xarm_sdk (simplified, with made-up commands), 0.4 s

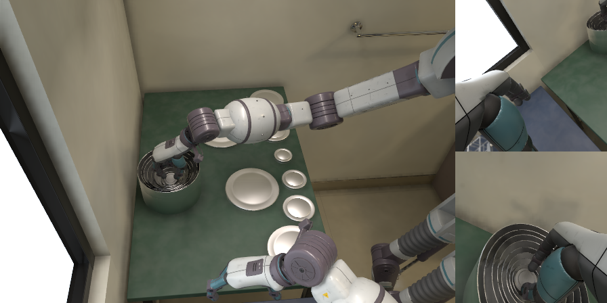R 874 -115 92, 1 -3 -100, 100 -1 1, 12, tips 21 36 152, 23 80 154, 9 56 78. L 599 325 213, 1 -1 -100, -100 1 -1, 119, tips 21 14 152, 30 -130 154, 5 -130 155. Base. Camera 607 755 1141, 6 -69 -72, -100 -9 0
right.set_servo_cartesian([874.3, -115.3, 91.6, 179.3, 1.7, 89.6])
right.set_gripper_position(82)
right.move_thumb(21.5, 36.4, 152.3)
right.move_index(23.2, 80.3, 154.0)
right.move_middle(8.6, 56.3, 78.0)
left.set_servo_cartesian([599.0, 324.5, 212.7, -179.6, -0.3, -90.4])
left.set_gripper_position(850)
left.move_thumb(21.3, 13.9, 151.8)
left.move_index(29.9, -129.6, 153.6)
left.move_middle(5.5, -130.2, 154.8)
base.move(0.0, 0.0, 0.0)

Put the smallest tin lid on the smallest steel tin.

right.set_servo_cartesian([875.2, -120.7, 91.2, 179.6, -1.9, 89.5])
right.set_gripper_position(0)
right.move_thumb(21.9, 43.6, 150.3)
right.move_index(24.1, 73.3, 152.3)
right.move_middle(8.5, 56.3, 77.9)
left.set_servo_cartesian([599.0, 324.6, 213.1, -179.6, -0.3, -90.4])
left.move_thumb(21.3, 13.5, 151.9)
left.move_index(30.0, -129.6, 153.6)
left.move_middle(5.2, -129.9, 154.9)
